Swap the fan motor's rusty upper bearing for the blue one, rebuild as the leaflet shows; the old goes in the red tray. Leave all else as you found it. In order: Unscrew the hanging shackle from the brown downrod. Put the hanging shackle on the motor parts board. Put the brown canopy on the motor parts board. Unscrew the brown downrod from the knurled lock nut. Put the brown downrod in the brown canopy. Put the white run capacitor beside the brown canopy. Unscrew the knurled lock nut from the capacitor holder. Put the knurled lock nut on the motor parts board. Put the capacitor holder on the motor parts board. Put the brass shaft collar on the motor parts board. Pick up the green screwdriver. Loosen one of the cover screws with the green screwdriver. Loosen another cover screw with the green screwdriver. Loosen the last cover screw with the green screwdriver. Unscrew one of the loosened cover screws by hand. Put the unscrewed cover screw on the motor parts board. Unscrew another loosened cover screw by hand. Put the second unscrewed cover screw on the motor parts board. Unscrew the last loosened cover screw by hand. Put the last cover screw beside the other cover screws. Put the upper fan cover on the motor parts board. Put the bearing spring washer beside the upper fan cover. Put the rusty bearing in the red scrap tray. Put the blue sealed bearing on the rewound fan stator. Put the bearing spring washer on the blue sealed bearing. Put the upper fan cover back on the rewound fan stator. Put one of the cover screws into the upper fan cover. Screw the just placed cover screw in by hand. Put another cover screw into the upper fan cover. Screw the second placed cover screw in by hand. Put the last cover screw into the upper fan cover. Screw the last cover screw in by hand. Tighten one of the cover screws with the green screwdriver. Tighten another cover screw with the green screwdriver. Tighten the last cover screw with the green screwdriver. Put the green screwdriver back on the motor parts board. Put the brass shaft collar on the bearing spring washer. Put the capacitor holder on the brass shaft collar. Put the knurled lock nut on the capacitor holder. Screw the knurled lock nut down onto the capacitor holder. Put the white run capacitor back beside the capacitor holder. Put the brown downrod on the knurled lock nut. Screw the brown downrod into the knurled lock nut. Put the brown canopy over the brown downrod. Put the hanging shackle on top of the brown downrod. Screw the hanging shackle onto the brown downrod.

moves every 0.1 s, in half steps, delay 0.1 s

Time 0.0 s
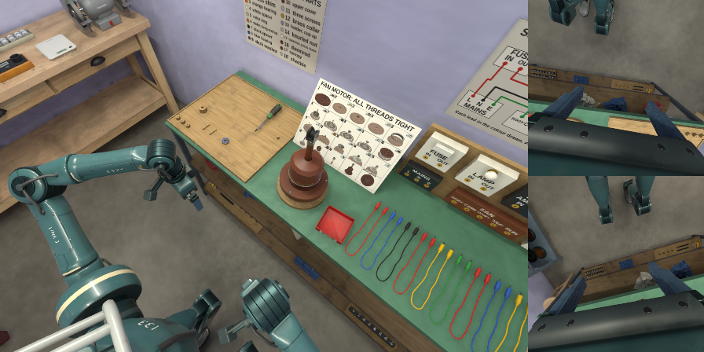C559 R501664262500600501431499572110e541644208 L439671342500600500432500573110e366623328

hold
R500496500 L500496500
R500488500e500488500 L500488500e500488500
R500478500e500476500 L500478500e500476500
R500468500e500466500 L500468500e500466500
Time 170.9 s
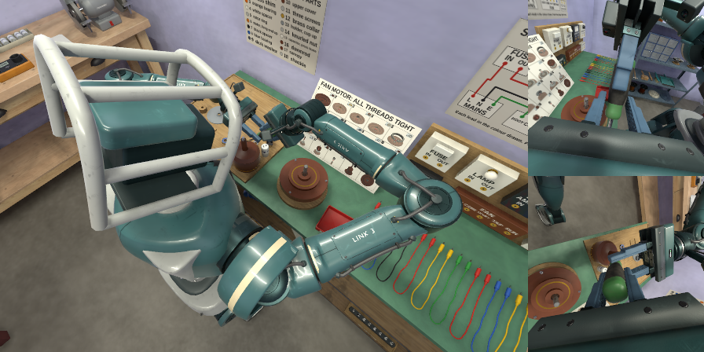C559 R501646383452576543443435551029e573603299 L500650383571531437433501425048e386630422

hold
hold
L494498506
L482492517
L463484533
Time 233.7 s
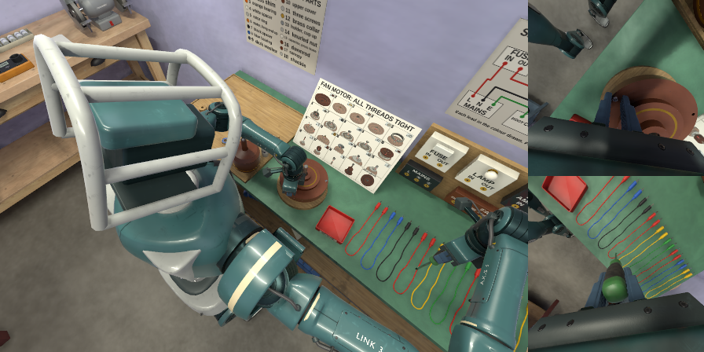C559 R614664292500600501594500534029e568619233 L522709365500600500521500598009e462654409

L501500502500500500497
L501500502500492500500
L501500502500454500500e496518493
L501500502500412500500
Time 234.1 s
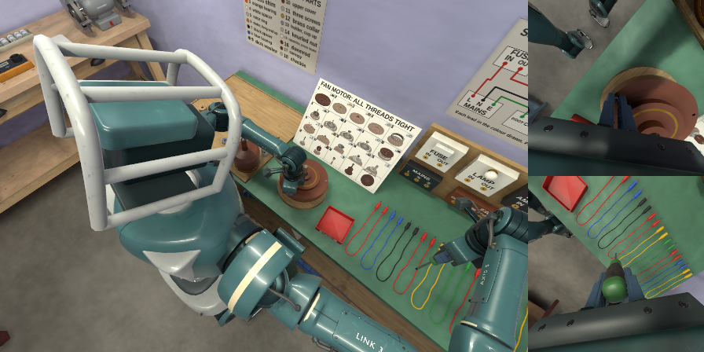C559 R614664292500600501594499534029e568619233 L522709364499600500507500600007e461656408

L501500502500392500500
L501500502500388500500
L501500502500388500500e492532484
L501500502500388500500
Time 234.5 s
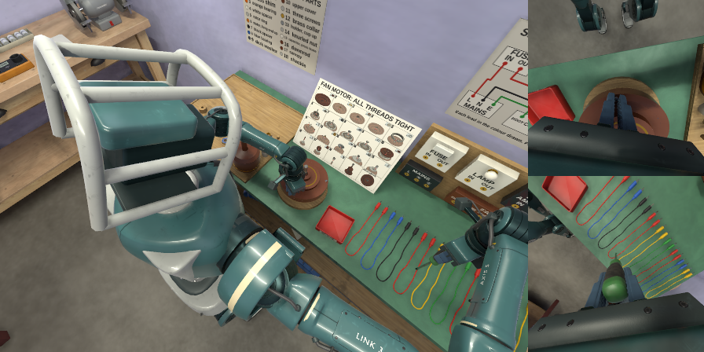C559 R614664292500600501594499534029e568619233 L522709364499600500432500574007e460662406

L501500502502388499500
L501500502503388501500e498514492
L499500503501386502500e498506496
L499500503500386500500e498500501
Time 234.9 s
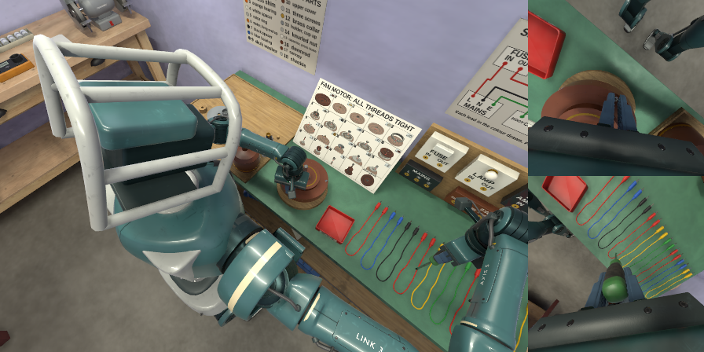C559 R614664292500600501594500534029e568619233 L522709364499600500400499510007e459666403

L499502503500388500500e497504499
L499502503501388502500e500502500
L499502503501386502500e501496502
L497502504503386501500e498500501
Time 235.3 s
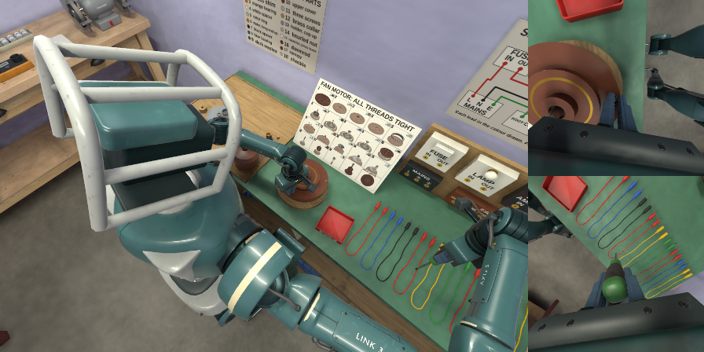C559 R614664292500600501594499534029e568619233 L522709364499600500434499425007e459666403

L496502502503388501500e497502499
L496502502501388502500e499504498
L496502502501388502500e499498503
L496502502501386502500e500500500
